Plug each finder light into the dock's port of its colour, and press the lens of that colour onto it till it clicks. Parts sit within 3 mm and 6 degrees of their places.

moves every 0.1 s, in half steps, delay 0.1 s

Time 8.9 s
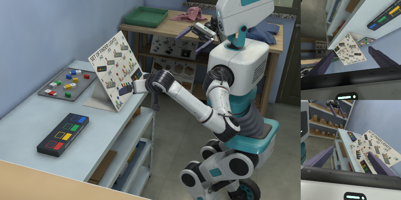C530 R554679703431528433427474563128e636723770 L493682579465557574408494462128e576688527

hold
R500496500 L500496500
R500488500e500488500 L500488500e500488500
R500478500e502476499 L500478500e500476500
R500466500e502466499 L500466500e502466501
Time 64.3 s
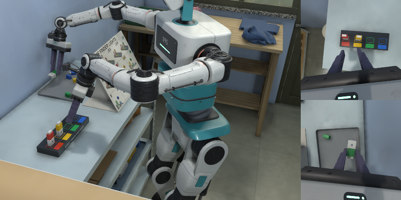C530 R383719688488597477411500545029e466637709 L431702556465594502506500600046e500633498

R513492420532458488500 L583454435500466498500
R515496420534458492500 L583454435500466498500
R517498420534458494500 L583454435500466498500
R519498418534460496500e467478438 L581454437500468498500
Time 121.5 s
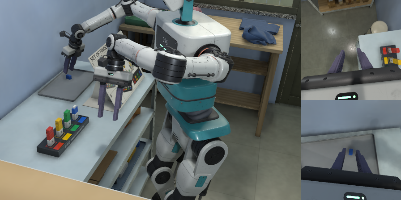C530 R395728715471594518554500584037e481634721 L469681526489594467405500530046e517610486

R500534502
R502532502
R502526502
R500518502e498510496
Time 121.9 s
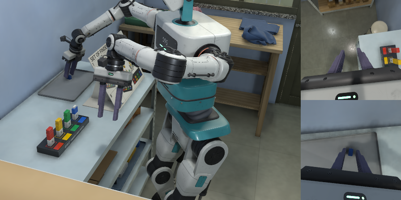C530 R395736716471594518553500585037e478635720 L469681526489594467405500530046e517610486

R500512500e500510498
hold
hold
hold
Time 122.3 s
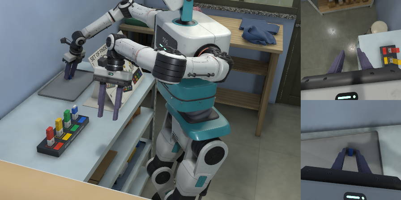C530 R395738716471594518553500585037e478637719 L469681526489594467405500530046e517610486

R500500500500500500471
hold
hold
hold
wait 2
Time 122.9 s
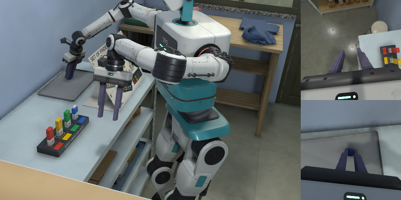C530 R395738716471594518553500585016e478637719 L469681526489594467405500530046e517610486

hold
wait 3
R500480500
R500458500
R500436500
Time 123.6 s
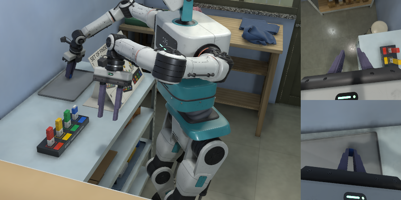C530 R395736716471594518553500585016e479637720 L469681526489594467405500530046e517610486

R500418500
R500398500
R496386496500496498500
R480402472500482498500
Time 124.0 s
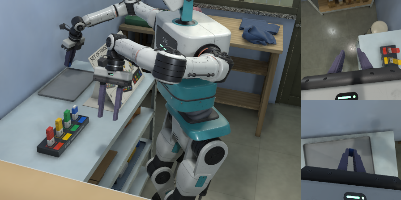C530 R395719716470594518553500585016e485635724 L469681526489594467405500530046e517610486

R463430444500466500500
R455458421502456500500
R457476411502450500500
R467488404500446500500
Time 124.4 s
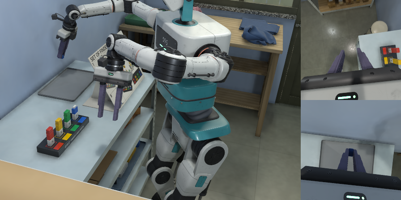C530 R388702705468594511533500595016e481633722 L469681526489594467405500530046e517610486

R477494400498446500500e470490478
R489498398498448500500e474488480
R501498396498448500500e478488482
R511500396498448500500e480494484
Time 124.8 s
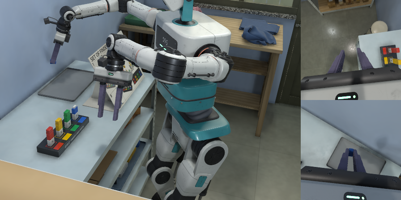C530 R383700684466594498493499600016e474630717 L469681526489594467405500530046e517610486

R521500396500450500500
R529500394500452500500
R537500392498454500500
R545500395498454500500
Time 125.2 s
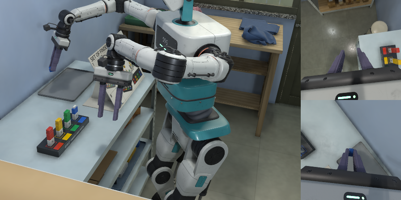C530 R388700658470594484452499588016e470629713 L469681526489594467405500530046e517610486

R551500397498456500500
R555500397500458498500e478494478
R559502399500458498500e476490474
R565504399500460500500e474492470
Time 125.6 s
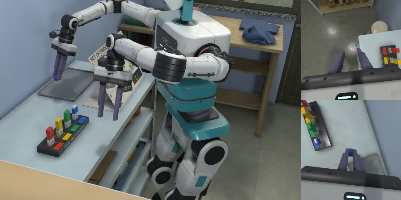C530 R400700635477594475426499567016e465629709 L469681526489594467405500530046e517610486

R569504401498462500500e474494468
R573504403498462498500
R573506409498464498500
R563516423500472500500
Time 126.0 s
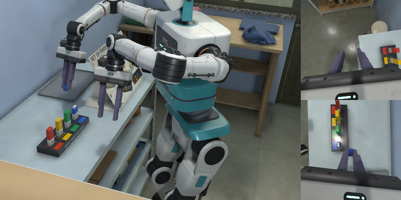C530 R415701613485594469409500543016e459627701 L469681526489594467405500530046e517610486

R549526443500478500500
R526538468
R508544492
R500536500
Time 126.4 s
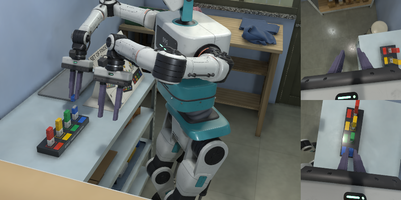C530 R424708603490594468405500530016e455629694 L469681526489594467405500530046e517610486

R498524502
R500512500
hold
hold
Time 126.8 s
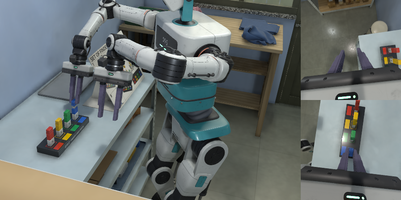C530 R424712603489594468405500531016e454631694 L469681526489594467405500530046e517610486

hold
R498502500
R498508500498498500500
R500512500
R500512502500500500500
R500512502
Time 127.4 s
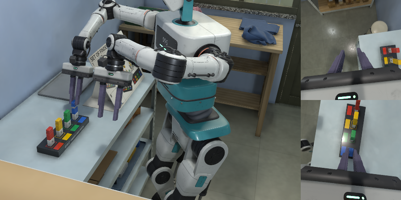C530 R424714603490594467405500530016e454632694 L469681526489594467405500530046e517610486

R500514500e498498496
R500518500
R500520500
R502522502
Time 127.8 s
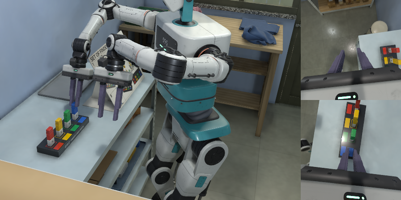C530 R423716603490594467405500530016e454632694 L469681526489594467405500530046e517610486

R502520502
R500510502
R500502502
hold
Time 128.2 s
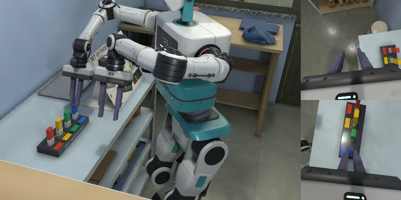C530 R424716603489594467405500530016e454632694 L469681526489594467405500530046e517610486

R500500500
hold
hold
R500500500500500500517
hold
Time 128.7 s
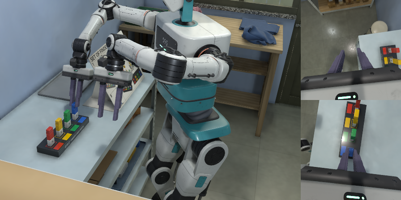C530 R424716603490594467405500530016e454632694 L469681526489594467405500530046e517610486

hold
hold
hold
hold
R500486500
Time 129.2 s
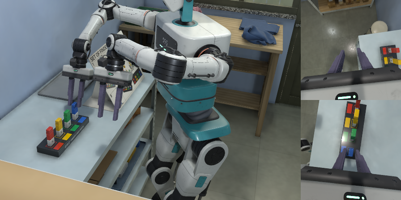C530 R424716603490594467405500530033e454632694 L469681526489594467405500530046e517610486

R500468500
R498448500
R502436500
R512424506
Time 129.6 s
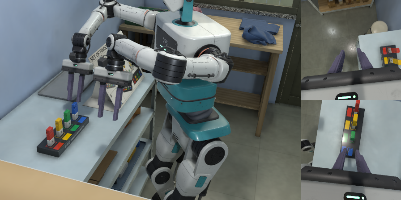C530 R424710603490594467405500530033e455630695 L469681526489594467405500530046e517610486

R526424514e518466522
R544452523
R554482529
R550498527
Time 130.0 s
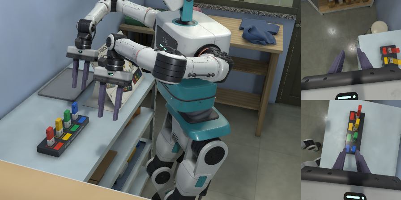C530 R431695607489594467405500530033e459624700 L469681526489594467405500530046e517610486

R540500521
R528502514
R516502508
R508500504
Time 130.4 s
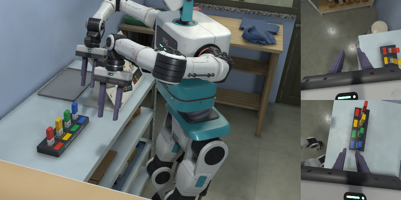C530 R439695611489594467405500530033e463626706 L469681526489594467405500530046e517610486

R502500502
hold
hold
hold
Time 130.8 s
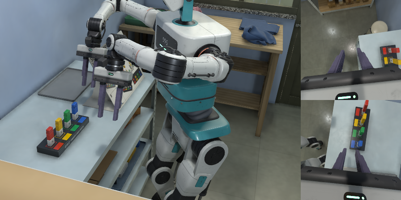C530 R439695611490594467405500530033e464626706 L469681526489594467405500530046e517610486

hold
hold
hold
hold
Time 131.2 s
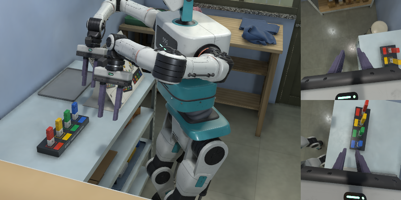C530 R439695611490594467405500530033e464626706 L469681526489594467405500530046e517610486

done
